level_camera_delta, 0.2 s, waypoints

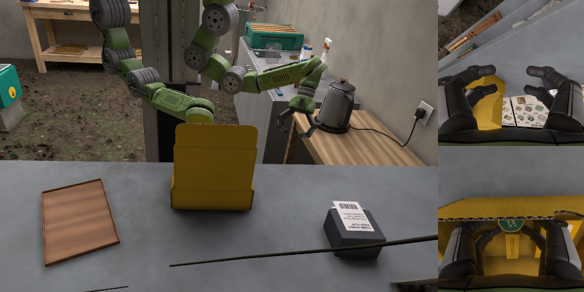R -30 654 805, 0 100 0, 100 0 4, 38, tips 19 -27 147, 18 27 147, -18 27 146, -18 -27 146. L 307 547 957, -22 87 -45, 90 0 -44, 46, tips 18 31 130, 18 -31 131, -18 -31 131, -18 31 131. Base. Camera 674, 3 54 84, 100 -6 0

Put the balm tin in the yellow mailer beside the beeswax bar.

R500499500500500500504t499498500i500502500m500502500r500498500 L500500500501500500499t500500500i500499500m500499500r500501500 B500500500
